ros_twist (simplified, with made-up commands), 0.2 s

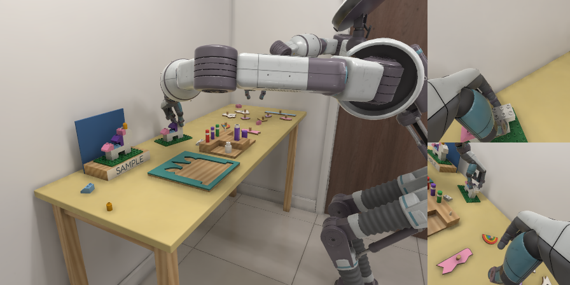R 636 -210 177, 0 1 -100, 94 33 0, 27, tips 21 25 154, 22 90 155, 9 55 93. L 897 122 84, -9 -35 -93, -97 26 0, 13, tips 22 -35 153, 23 -81 154, 9 -56 80. Base. Camera 92 1189 461, 46 -82 -34, -87 -49 -1

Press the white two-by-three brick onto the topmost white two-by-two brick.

right_twist: {linear: {x: 0.000, y: 0.000, z: 0.000}, angular: {x: 0.00, y: 0.00, z: 0.00}}
right_gripper: {position: 0.027}
right_thumb: {thumb_x: 0.000, thumb_y: 0.000, thumb_z: 0.000}
right_index: {index_x: 0.000, index_y: 0.000, index_z: 0.000}
right_middle: {middle_x: 0.000, middle_y: 0.000, middle_z: 0.000}
left_twist: {linear: {x: -0.002, y: 0.000, z: -0.017}, angular: {x: -0.01, y: -0.02, z: 0.00}}
left_gripper: {position: 0.000}
left_thumb: {thumb_x: 0.006, thumb_y: -0.030, thumb_z: -0.011}
left_index: {index_x: 0.005, index_y: 0.026, index_z: -0.012}
left_middle: {middle_x: 0.000, middle_y: 0.000, middle_z: -0.006}
cmd_vel: {linear: {x: 0.000, y: 0.000}, angular: {z: 0.00}}
